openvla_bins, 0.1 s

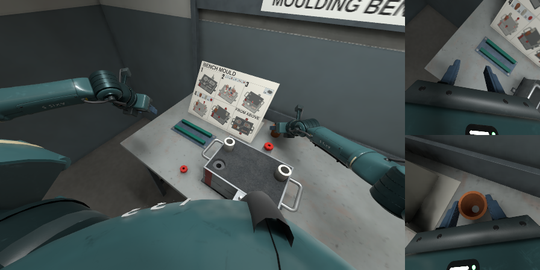R 390 -37 744, 1 -5 100, 100 -1 -1, 58. L -220 -96 572, 11 13 99, 98 13 -13, 54. Base. Camera 582, 0 -67 -74

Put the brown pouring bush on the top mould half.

128 125 124 128 128 128 111 128 128 128 128 128 128 125 128 128 128
